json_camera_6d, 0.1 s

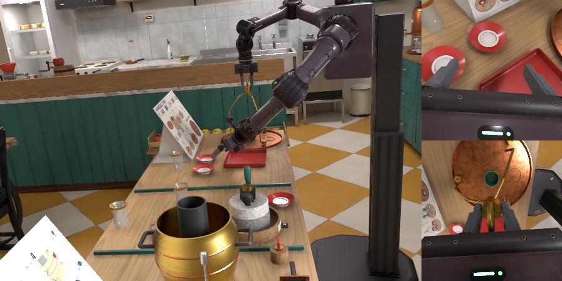R 181 -263 2000, 10 95 30, 99 -7 -9, 32. L 57 47 1762, -46 46 76, 74 -28 62, 110. Base. Camera 651, -10 -95 -30
{"right": {"position": [0.181, -0.263, 2.000], "rotation": [0.067, -0.306, 0.950, 0.993, -0.071, -0.093], "gripper": 0.032}, "left": {"position": [0.057, 0.047, 1.762], "rotation": [-0.492, -0.845, 0.208, 0.736, -0.277, 0.617], "gripper": 0.110}, "base": [0.000, 0.000, 0.000]}

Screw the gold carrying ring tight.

{"right": {"position": [0.181, -0.263, 2.001], "rotation": [0.120, -0.314, 0.942, 0.987, -0.061, -0.146], "gripper": 0.064}, "left": {"position": [0.057, 0.047, 1.762], "rotation": [-0.493, -0.845, 0.208, 0.737, -0.277, 0.617], "gripper": 0.110}, "base": [0.000, 0.000, 0.000]}
